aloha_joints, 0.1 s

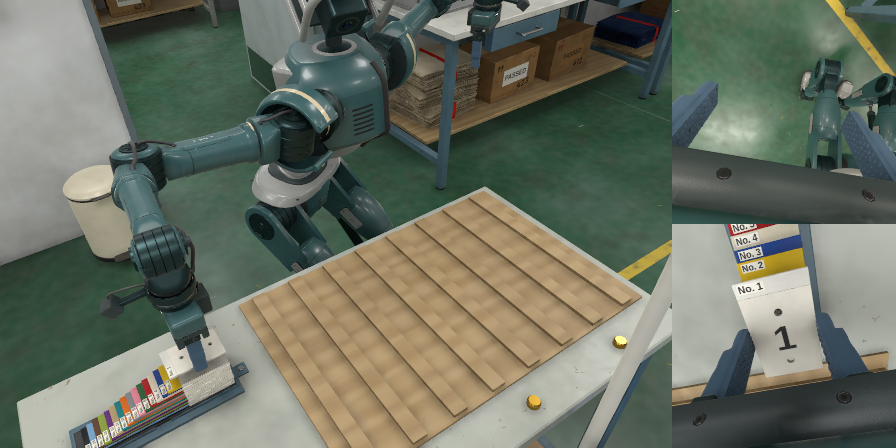R joints 79 124 -73 89 -85 98 -94, 131 -681 907, -1 -1 -100, -87 49 0, 55. L joints 171 83 -133 125 -61 115 -135, 273 359 1014, 1 1 -100, 1 -100 -1, 110. Torso joints 261. Base. Camera 609 -1002 1570, -40 66 -63, 88 48 -6
[2.978, 1.451, -2.323, 2.183, -1.067, 2.013, -2.348, 1.00, 1.380, 2.161, -1.274, 1.553, -1.485, 1.712, -1.645, 0.50, 0.261, 0.000, 0.000, 0.000]

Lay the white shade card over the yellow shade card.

[2.978, 1.451, -2.322, 2.183, -1.067, 2.014, -2.349, 1.00, 1.383, 2.164, -1.292, 1.560, -1.486, 1.695, -1.643, 0.41, 0.261, 0.000, 0.000, 0.000]
